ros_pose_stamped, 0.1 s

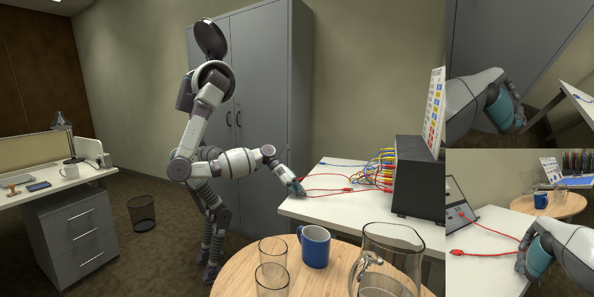R 323 -581 780, 56 -32 -77, -49 -87 1, 0, tips 24 46 132, 28 68 134, 9 54 85. L 345 -118 756, 68 -54 -49, -61 -79 1, 5, tips 24 -40 133, 26 -77 135, 8 -54 93. Base. Camera -305 -1346 1251, 30 92 -24, 94 -33 -7
right_pose: {position: {x: 0.3235, y: -0.5815, z: 0.7802}, orientation: {x: 0.910, y: -0.235, z: 0.331, w: 0.089}}
right_gripper: {position: 0.0000}
right_thumb: {thumb_x: 0.0239, thumb_y: 0.0458, thumb_z: 0.1322}
right_index: {index_x: 0.0275, index_y: 0.0684, index_z: 0.1344}
right_middle: {middle_x: 0.0089, middle_y: 0.0544, middle_z: 0.0847}
left_pose: {position: {x: 0.3455, y: -0.1181, z: 0.7559}, orientation: {x: 0.818, y: -0.279, z: 0.475, w: 0.167}}
left_gripper: {position: 0.0051}
left_thumb: {thumb_x: 0.0241, thumb_y: -0.0401, thumb_z: 0.1332}
left_index: {index_x: 0.0264, index_y: -0.0770, index_z: 0.1350}
left_middle: {middle_x: 0.0085, middle_y: -0.0541, middle_z: 0.0926}
base: {forward: 0.0000, left: 0.0000, turn_left: 0.000}

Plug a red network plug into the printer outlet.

right_pose: {position: {x: 0.3233, y: -0.5816, z: 0.7798}, orientation: {x: 0.910, y: -0.236, z: 0.331, w: 0.089}}
right_gripper: {position: 0.0123}
right_thumb: {thumb_x: 0.0241, thumb_y: 0.0345, thumb_z: 0.1349}
right_index: {index_x: 0.0260, index_y: 0.0810, index_z: 0.1355}
right_middle: {middle_x: 0.0089, middle_y: 0.0547, middle_z: 0.0920}
left_pose: {position: {x: 0.3453, y: -0.1182, z: 0.7557}, orientation: {x: 0.818, y: -0.279, z: 0.475, w: 0.167}}
left_thumb: {thumb_x: 0.0236, thumb_y: -0.0402, thumb_z: 0.1333}
left_index: {index_x: 0.0256, index_y: -0.0770, index_z: 0.1358}
left_middle: {middle_x: 0.0084, middle_y: -0.0544, middle_z: 0.0921}
